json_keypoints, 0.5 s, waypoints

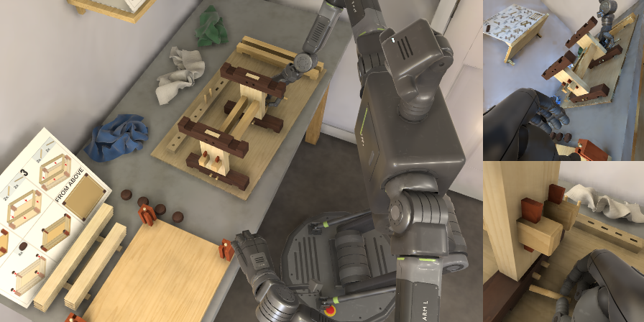R 314 -403 19, 16 39 -91, 93 -37 0, 0, tips 18 36 106, 19 53 108, 7 44 67, -10 42 59, -21 40 54. L 385 231 192, 24 -38 -90, -17 89 -42, 41, tips 15 -19 125, 21 -74 126, 5 -75 126, -13 -75 121, -27 -77 110. Base. Camera 383 638 1223, 2 -55 -83, -100 1 -3
{"right": {"points": [294.9, -449.3, 127.5, 304.6, -398.9, 18.6, 323.1, -406.3, 18.7], "thumb": [17.6, 35.5, 105.9], "index": [18.9, 53.4, 108.0], "middle": [6.6, 43.6, 66.6], "ring": [-10.3, 41.5, 59.2], "little": [-21.4, 40.2, 53.8]}, "left": {"points": [356.3, 276.4, 299.4, 379.7, 258.3, 179.2, 390.2, 204.2, 204.7], "thumb": [15.0, -18.7, 124.8], "index": [20.7, -74.0, 126.1], "middle": [4.6, -74.7, 125.6], "ring": [-12.6, -74.5, 121.1], "little": [-27.5, -77.1, 109.6]}, "base": [0.0, 0.0, 0.000]}

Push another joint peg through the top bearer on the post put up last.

{"right": {"points": [295.3, -449.0, 143.6, 304.7, -398.4, 34.7, 323.5, -405.9, 34.7], "thumb": [17.7, 37.6, 104.9], "index": [19.3, 50.7, 106.4], "middle": [6.6, 43.6, 66.8], "ring": [-10.4, 41.5, 59.2], "little": [-20.8, 40.2, 53.9]}, "left": {"points": [356.3, 276.4, 299.3, 379.8, 258.3, 179.2, 390.3, 204.4, 204.6], "thumb": [14.8, -18.5, 124.8], "index": [21.1, -74.5, 126.1], "middle": [4.6, -75.2, 125.6], "little": [-27.5, -76.5, 109.5]}, "base": [0.0, 0.0, 0.001]}
